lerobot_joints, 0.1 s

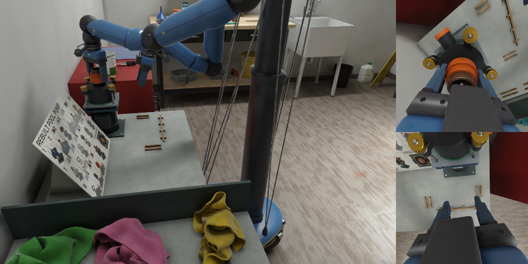R joints -6 -7 135 0 -110 0, 414 -183 232, 32 3 -95, 10 -99 0, 58. L joints -36 57 42 0 -100 -97, 597 -166 264, 0 0 -100, -73 68 0, 69. Torso joints 736. Base. Camera 364 1145 724, -14 -85 -50, -99 16 1
{"right_j1.pos": -5.9, "right_j2.pos": -6.9, "right_j3.pos": 135.4, "right_j4.pos": -0.3, "right_j5.pos": -110.0, "right_j6.pos": -0.3, "right_grip.pos": 62, "left_j1.pos": -36.4, "left_j2.pos": 56.9, "left_j3.pos": 42.4, "left_j4.pos": 0.1, "left_j5.pos": -99.5, "left_j6.pos": -96.7, "left_grip.pos": 74, "t1.pos": 736.0, "forward.pos": 0.0, "left.pos": 0.0, "turn_left.pos": 0.0}

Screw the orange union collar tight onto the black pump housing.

{"right_j1.pos": -6.0, "right_j2.pos": -6.8, "right_j3.pos": 135.4, "right_j4.pos": -0.4, "right_j5.pos": -110.1, "right_j6.pos": -0.1, "right_grip.pos": 62, "left_j1.pos": -36.3, "left_j2.pos": 56.1, "left_j3.pos": 44.0, "left_j4.pos": -0.2, "left_j5.pos": -99.8, "left_j6.pos": -106.4, "left_grip.pos": 68, "t1.pos": 736.0, "forward.pos": -0.1, "left.pos": 0.1, "turn_left.pos": 0.0}
